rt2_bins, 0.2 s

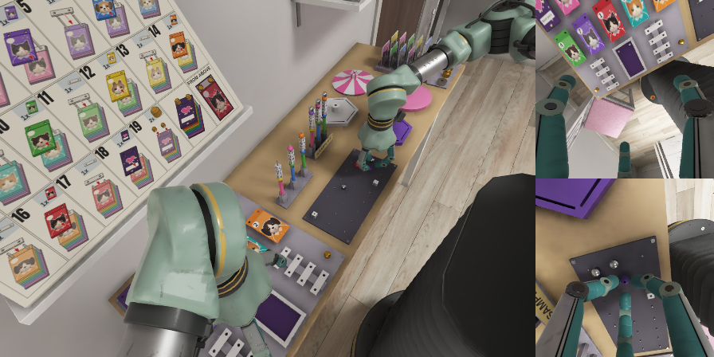R 443 -256 33, 0 0 -100, -70 71 0, 21, tips 0 -18 147, 16 9 147, -16 10 147. L 420 269 257, 0 0 -100, 0 -100 0, 142, tips 0 82 147, 71 -41 147, -71 -41 147. Camera 282 303 699, 45 -42 -79, -79 -59 -14

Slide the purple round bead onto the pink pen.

0 128 128 121 128 128 128 217 128 128 128 128 128 128 128 128 128 128 128 128 128 128 128 0 128 128 128 128 128 128 128 128 128
